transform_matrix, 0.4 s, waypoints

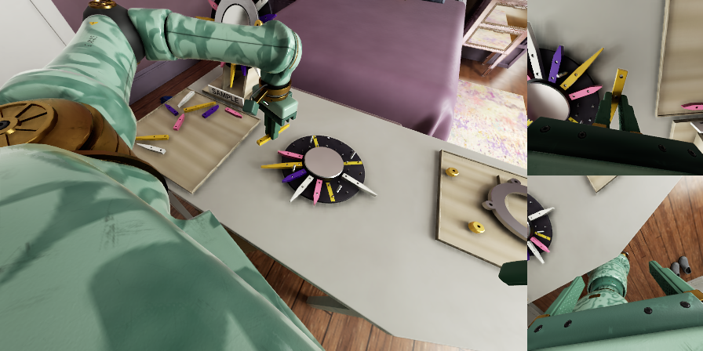R 384 -155 255, 0 0 -100, 0 -100 0, 110. L 470 324 77, -1 1 -100, 5 100 1, 13. Base. Head 48 57. Camera 193 52 453, 36 40 -84, 74 -67 0
right matrix: 1.000 0.000 -0.002 0.384 0.000 -1.000 -0.002 -0.155 -0.002 0.002 -1.000 0.255; gripper: 0.110
left matrix: -0.999 0.046 -0.008 0.470 0.046 0.999 0.009 0.324 0.008 0.009 -1.000 0.077; gripper: 0.013
base: 0.000 0.000 0.000
head: 0.835 0.996

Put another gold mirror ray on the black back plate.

right matrix: 1.000 0.001 -0.001 0.383 0.001 -1.000 -0.001 -0.155 -0.001 0.001 -1.000 0.256
left matrix: -0.921 0.389 -0.004 0.565 0.389 0.921 0.002 0.189 0.004 0.000 -1.000 0.076; gripper: 0.000
